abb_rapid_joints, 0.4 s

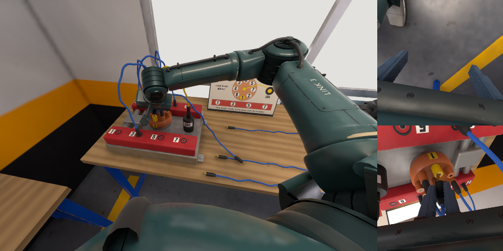R joints 103 24 -102 102 65 -71 102, 549 -40 1014, 59 6 -80, 22 95 23, 14. L joints 4 45 -96 59 -2 -13 96, 53 375 425, -1 -2 -100, 1 100 -2, 110. Torso joints 386. Base. Head -20 43. Camera 107 -28 1320, 69 -25 -68, -34 -94 0
T_ROB_R: MoveAbsJ [103.5,23.8,-102.5,101.9,64.5,-70.7,102.1], vmax, fine, tool0;
T_ROB_R: g_MoveTo 14.3;
T_ROB_L: MoveAbsJ [3.8,44.9,-96.4,59.4,-1.6,-13.4,95.6], vmax, fine, tool0;
T_ROB_L: g_MoveTo 110.0;
Set_torso [386.5];
Set_base [0.0,0.0,0.0];
Set_head [-20.0,43.0];

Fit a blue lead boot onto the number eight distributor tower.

T_ROB_R: MoveAbsJ [103.6,14.2,-108.4,91.1,56.3,-67.4,89.6], vmax, fine, tool0;
T_ROB_R: g_MoveTo 0.3;
T_ROB_L: MoveAbsJ [3.8,45.3,-96.4,60.1,-1.7,-13.8,95.6], vmax, fine, tool0;
Set_torso [385.0];
Set_base [0.1,0.0,0.0];
